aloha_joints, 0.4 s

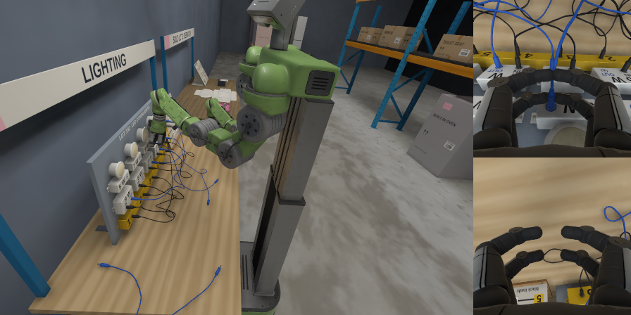R joints 56 -34 72 66 132 131 -4, 272 -485 918, 0 0 -100, 18 98 0, 22, tips 18 -19 131, 18 19 131, -18 19 131, -18 -20 131. L joints -43 29 51 26 38 -124 -4, 524 -183 1038, 14 0 -99, -1 100 0, 0, tips 19 7 130, 18 -5 130, -18 -12 130, -18 11 130. Torso joints 795. Base. Camera 188 811 1636, -6 -84 -54, -100 1 10
[-0.748, 0.507, 0.885, 0.454, 0.663, -2.169, -0.078, 0.00, 0.019, 0.007, 0.130, 0.018, -0.005, 0.130, -0.018, -0.012, 0.130, -0.018, 0.011, 0.130, 0.986, -0.587, 1.250, 1.155, 2.312, 2.289, -0.068, 0.18, 0.018, -0.019, 0.131, 0.018, 0.019, 0.131, -0.018, 0.019, 0.131, -0.018, -0.020, 0.131, 0.795, 0.000, 0.000, 0.000]

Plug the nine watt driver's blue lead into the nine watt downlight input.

[-0.749, 0.504, 0.886, 0.456, 0.661, -2.168, -0.077, 0.20, 0.019, 0.020, 0.130, 0.018, -0.021, 0.130, -0.018, -0.022, 0.131, -0.018, 0.022, 0.130, 0.986, -0.588, 1.250, 1.154, 2.312, 2.289, -0.069, 0.18, 0.018, -0.020, 0.131, 0.018, 0.019, 0.131, -0.018, 0.020, 0.131, -0.018, -0.019, 0.131, 0.795, 0.000, 0.000, 0.000]
